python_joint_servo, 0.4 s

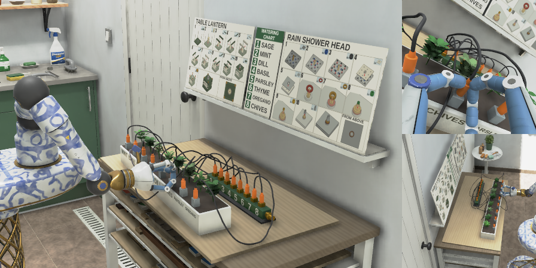R joints 107 60 33 118 -90 -58 96, 389 -382 982, 100 -5 -7, -5 -100 0, 5, tips 0 -14 132, 6 6 132, -4 9 131. Torso joints 576. Base. Camera -369 -1752 1623, 50 81 -31, 85 -53 0
arm.servo_j([1.873, 1.044, 0.579, 2.061, -1.572, -1.008, 1.678])
arm.gripper.move(0.005)
arm.move_thumb(0.000, -0.014, 0.132)
arm.move_index(0.006, 0.006, 0.132)
arm.move_middle(-0.004, 0.009, 0.131)
torso.move(0.576)
base.move(0.000, 0.000, 0.000)

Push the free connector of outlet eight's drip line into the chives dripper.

arm.servo_j([1.873, 1.045, 0.578, 2.060, -1.572, -1.009, 1.678])
arm.gripper.move(0.021)
arm.move_thumb(0.000, -0.025, 0.132)
arm.move_index(0.020, 0.012, 0.132)
arm.move_middle(-0.019, 0.014, 0.132)
